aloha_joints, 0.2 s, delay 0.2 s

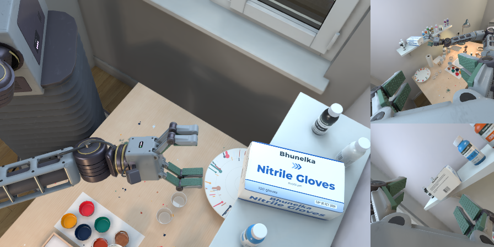R joints 68 117 -63 129 -16 -24 4, 545 -550 607, 97 -13 18, 11 -41 -91, 112. L joints 97 32 -26 112 -73 86 23, 344 22 803, 24 -87 -44, -96 -29 4, 112. Torso joints 399. Camera 453 -804 1264, 9 45 -89, 99 -11 5
[1.692, 0.561, -0.457, 1.961, -1.266, 1.497, 0.397, 1.00, 1.179, 2.044, -1.093, 2.245, -0.279, -0.425, 0.062, 1.00, 0.399]

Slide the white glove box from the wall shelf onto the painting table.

[1.691, 0.562, -0.457, 1.962, -1.266, 1.496, 0.397, 1.00, 1.067, 1.971, -0.928, 2.273, 0.104, -0.710, -0.031, 1.00, 0.400]
